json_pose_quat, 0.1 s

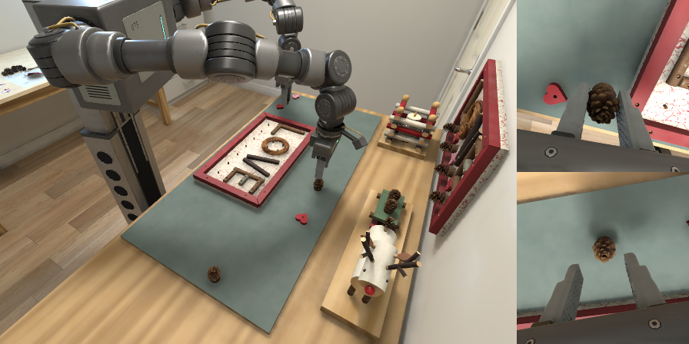R 674 -156 93, 0 0 -100, -26 -97 0, 45. L 517 232 93, 1 1 -100, -26 -97 -1, 29. Base. Camera 619 -780 630, -15 72 -68, 98 21 0
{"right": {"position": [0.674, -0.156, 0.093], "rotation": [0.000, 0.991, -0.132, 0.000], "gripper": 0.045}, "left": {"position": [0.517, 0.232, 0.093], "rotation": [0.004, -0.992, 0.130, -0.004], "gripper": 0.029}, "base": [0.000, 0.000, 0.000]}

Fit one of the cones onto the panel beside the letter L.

{"right": {"position": [0.674, -0.156, 0.092]}, "left": {"position": [0.486, 0.177, 0.093], "rotation": [0.002, -0.992, 0.130, -0.002], "gripper": 0.000}}
